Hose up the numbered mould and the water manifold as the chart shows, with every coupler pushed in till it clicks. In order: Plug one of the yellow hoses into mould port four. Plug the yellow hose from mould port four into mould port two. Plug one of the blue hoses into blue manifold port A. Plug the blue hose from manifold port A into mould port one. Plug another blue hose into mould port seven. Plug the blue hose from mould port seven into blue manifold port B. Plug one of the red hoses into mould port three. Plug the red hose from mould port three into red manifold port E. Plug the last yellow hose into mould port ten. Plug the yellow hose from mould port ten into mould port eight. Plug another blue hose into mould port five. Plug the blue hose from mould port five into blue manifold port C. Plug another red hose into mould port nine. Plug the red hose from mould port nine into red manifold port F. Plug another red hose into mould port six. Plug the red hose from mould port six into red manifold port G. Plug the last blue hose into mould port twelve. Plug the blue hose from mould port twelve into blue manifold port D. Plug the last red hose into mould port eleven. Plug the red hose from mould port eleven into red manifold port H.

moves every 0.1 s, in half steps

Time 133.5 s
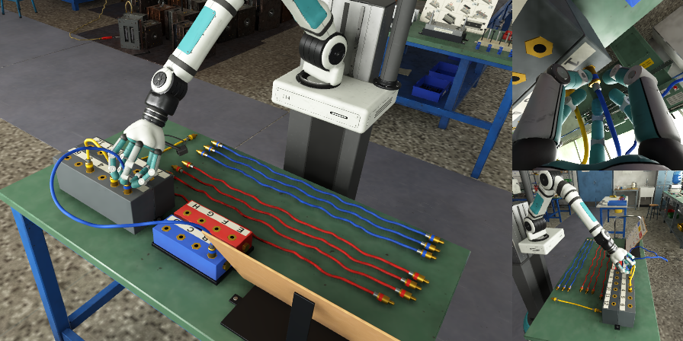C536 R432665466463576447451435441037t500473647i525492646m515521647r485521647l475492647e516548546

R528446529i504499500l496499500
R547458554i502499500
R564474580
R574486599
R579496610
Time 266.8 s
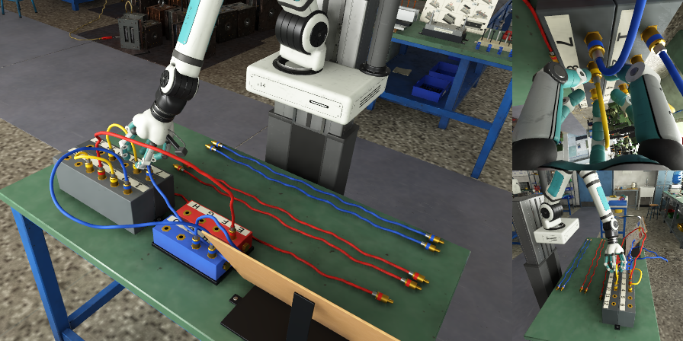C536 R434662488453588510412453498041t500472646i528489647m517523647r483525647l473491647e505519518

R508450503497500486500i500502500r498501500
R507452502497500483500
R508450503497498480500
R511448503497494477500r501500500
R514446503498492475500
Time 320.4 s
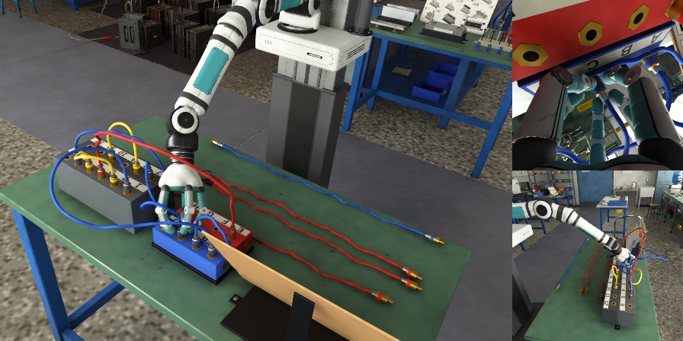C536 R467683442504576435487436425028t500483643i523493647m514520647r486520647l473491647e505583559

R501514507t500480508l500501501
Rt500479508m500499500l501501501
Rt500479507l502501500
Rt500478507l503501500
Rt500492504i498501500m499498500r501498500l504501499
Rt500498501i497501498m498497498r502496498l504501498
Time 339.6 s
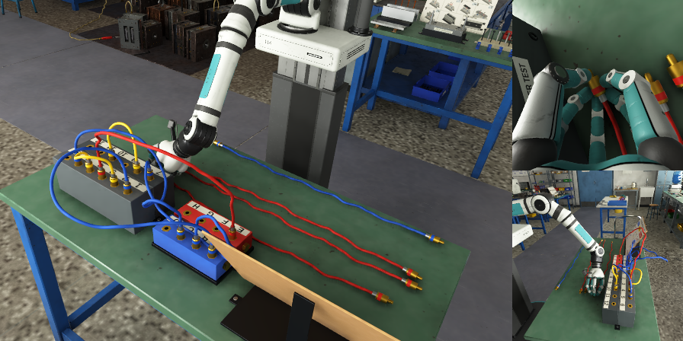C536 R439698521441573534563568463025t500473647i517495647m511515646r491513647l486496647e507577560

R507498502519480540500l503501498
R506494500519478540500
R507492502516478540500m499499500
R506492500514480537500
R504494501507488524500
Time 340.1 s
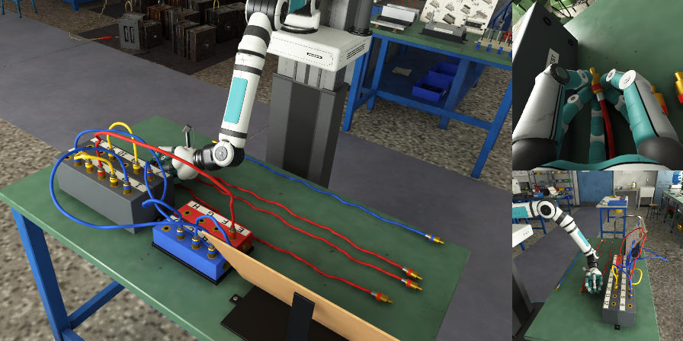C536 R440696520414542530539591487022t500476646i517495647m510514646r491512646l487496646e514586555

hold
hold
R500502503501500501500
hold
hold
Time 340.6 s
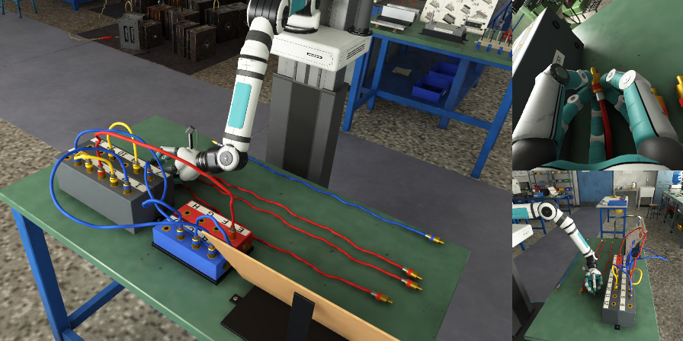C536 R440695520412537529535593488022t500476646i517495647m510514646r491511646l487496646e515587554

hold
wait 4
Rt500503498i492502496m497496497r504495496l507502496
Rt500506496i487504493m494492494r507491493l512504493
Rt500508496i485505491m492490493r509489492l514505492
hold
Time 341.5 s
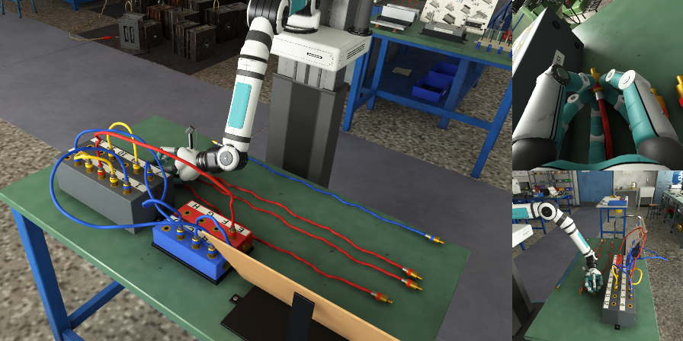C536 R440695520412537529535593488014t500482643i517495646m509511644r492509645l488495646e515587554

Ri485505491
R500498500497500497500l514506491
R499486501486500488500t500502499
R499474504472502480500
R499464504464504471500
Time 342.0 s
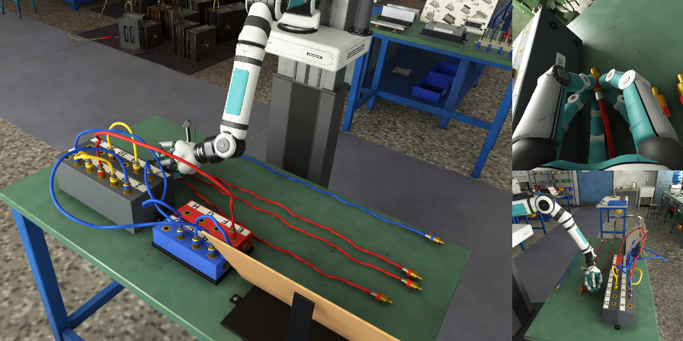C536 R440692520417550523545586476014t500482643i517494646m509511644r492509645l488495646e514578556

R499460504461506466500
R497458503462510461500
R497460506465512458500
R496460504465514458500
R496460504467516457500
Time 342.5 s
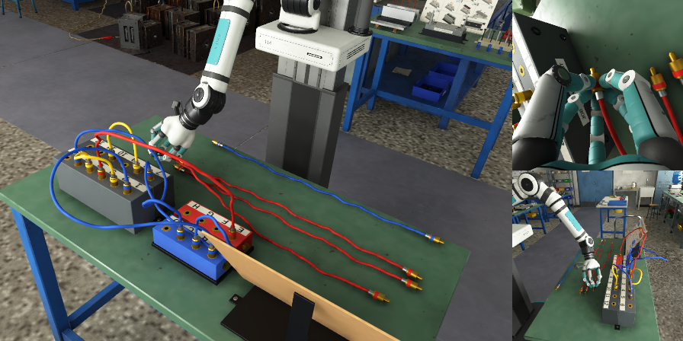C536 R440682520442581508566552445014t500482643i517494646m509511644r492509645l488495646e508553568

R497462503469516460500
R497466503471516461500i485506491
R497468503471518464500
R494468503472518466500r508490492
R496470504474518467500m493491494
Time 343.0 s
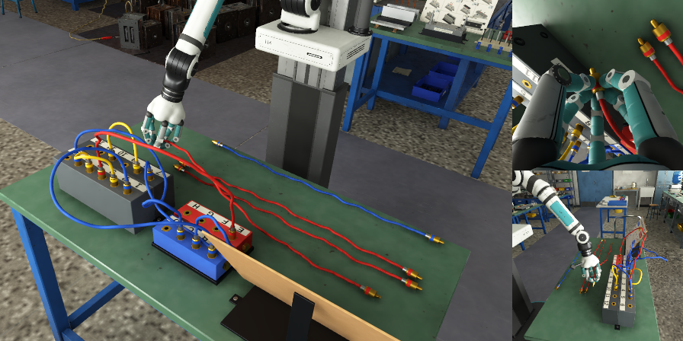C536 R440673520472596491565512425014t500482643i517494646m509511644r492509645l488495645e502541581

R497472503472518468500t500501500l513506492
R497472503472516468500r508490493
R497470503471516467500
R494468500469518466500
R493466496467518466500t500502499
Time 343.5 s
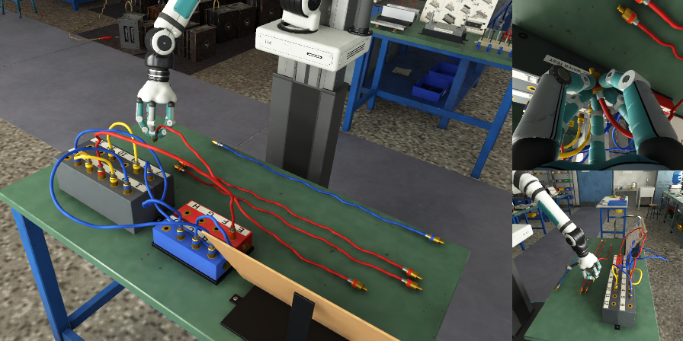C536 R439664520496595468549474417014t500482643i517494646m509511644r493509645l488495646e497537590

R489462486465518464500m493492494
R475464469465514467500
R460476444472510477500
R451492430480504488500
R452502427486500497500
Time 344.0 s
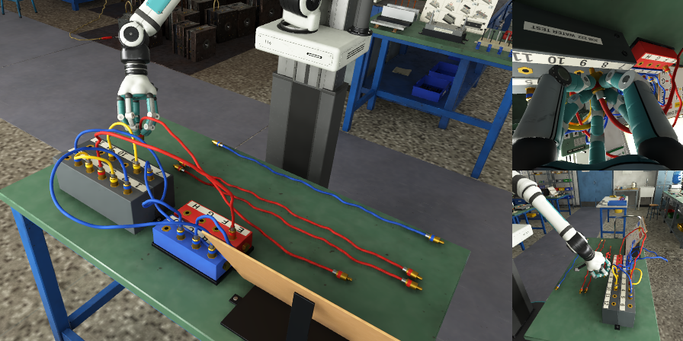C536 R430657506510584446533446423014t500482643i517494646m509511644r493509645l488495646e489543592

R456506434490500501500i486507491
R461508443494500503500t500503499i484505491m493491494l514506492
R472506457497500503500
R486504480
R496500496i484506491
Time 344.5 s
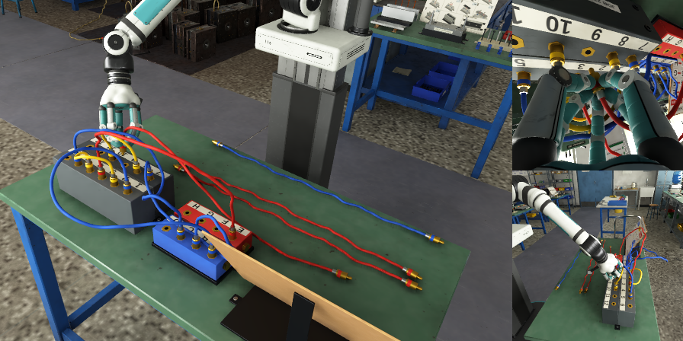C536 R422659495509582443535444425013t500482643i517494647m510511644r494509645l489495646e485555586

Rr507489493
Ri483506491
hold
Rt500504498
Rr507489492l514506491
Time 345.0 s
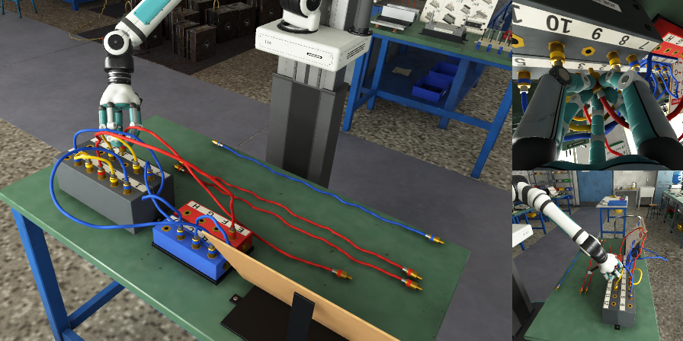C536 R422658495508582443535444425013t500482643i517493647m510511645r494509645l489495646e485555586

Ri483507490
hold
hold
hold
R499510501500500494500
R497520503500500489500
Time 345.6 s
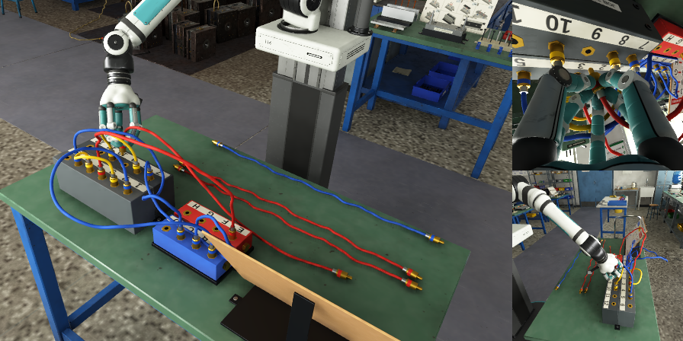C536 R422659495509582443534444425013t500482643i517493647m510511645r494509645l489496646e484556586

R497526503500500486500
R499524501500500486500
R499526501502500484500
R499526501502500484500m491491493
R500520503t500503499
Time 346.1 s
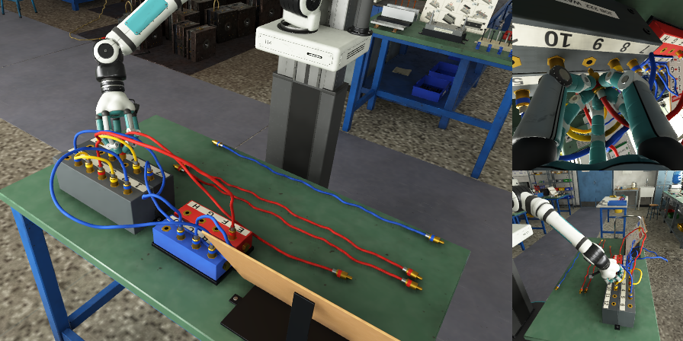C536 R421664495519580443527440424013t500483643i517493647m510511645r494510645l489498646e480566585

R503514503500500494500
hold
Rt500503499i483507490
R504510504r507488492
hold
R506512506502500490500
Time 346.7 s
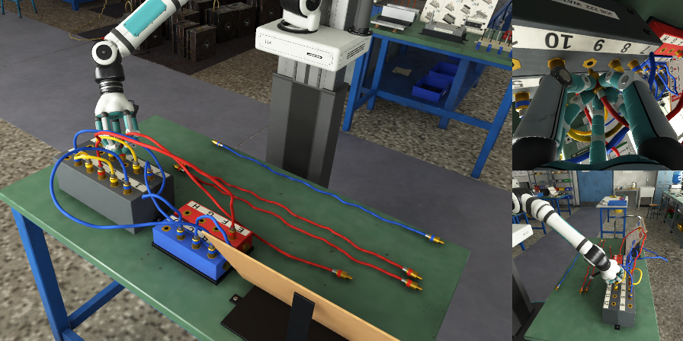C536 R421664495519580443527440424013t500483643i517493647m510511645r495510645l489498645e480567585

R507512507504500485500
R506516509504502487500l515502492
R506520506
R506522506
R506524506t500504498m490490493
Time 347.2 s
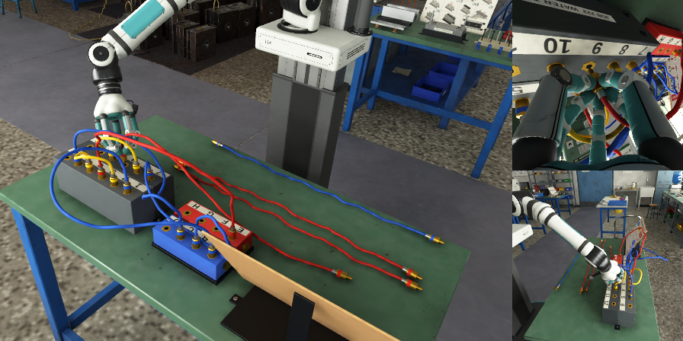C536 R421666495523580445524441423013t500483643i517493647m511511645r495510645l489500646e479570585

R506526506
R506528506i482507490
hold
hold
R507512507
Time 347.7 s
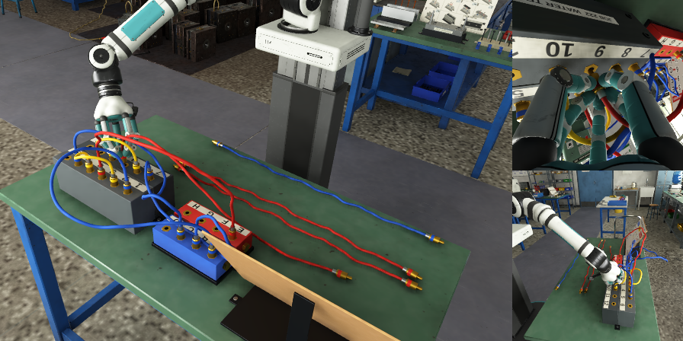C536 R421667495523580445524441423013t500483643i516493647m511511645r495511646l489501646e478571585

R507504507
R507504504
Rl516500491
hold
hold
hold
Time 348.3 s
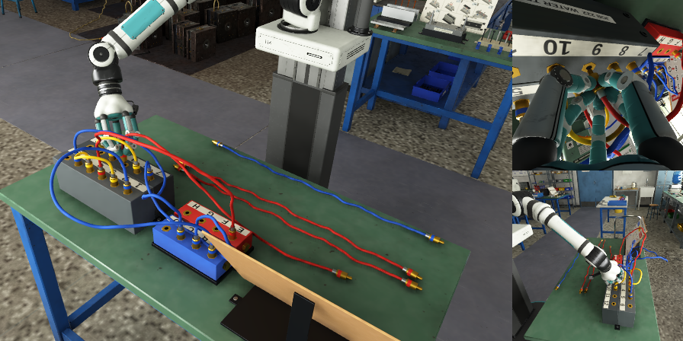C536 R422666495523580445524441423013t500483643i516493648m511511645r495511646l489501646e479570585

R503512506503500492500
R503512506507500487500
R504516504
R504520504
R506524506
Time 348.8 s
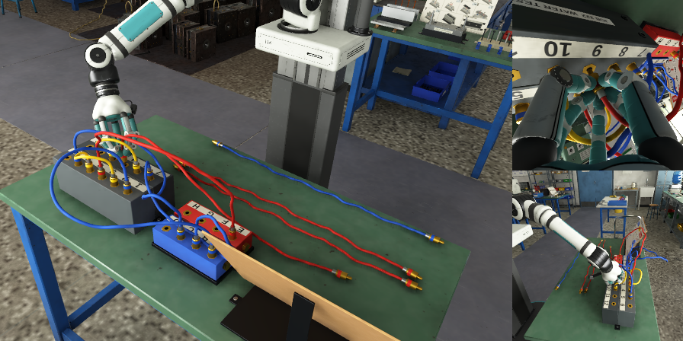C536 R421666495526581448522442421013t500483643i516493648m511511645r495511646l489501646e478573584

R506526506
R506524506
hold
hold
R506514506503502497500t500510495i473510482m484482485r513478484l525502483
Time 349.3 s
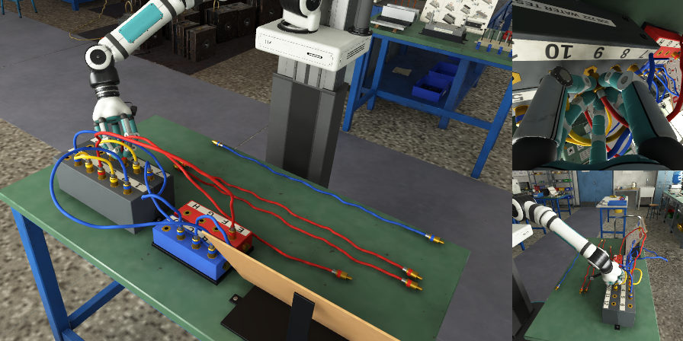C536 R421667495526581448522442421013t500484643i516493648m511511645r495511646l489501646e478574584

R507512504503502500500t500519488i462514468m478473472r519469470l536505470
R507514504t500520486i460515465m476471469r520468467l538506466
R506520506t500520486
R504526504t500520486r519468467
R504530504
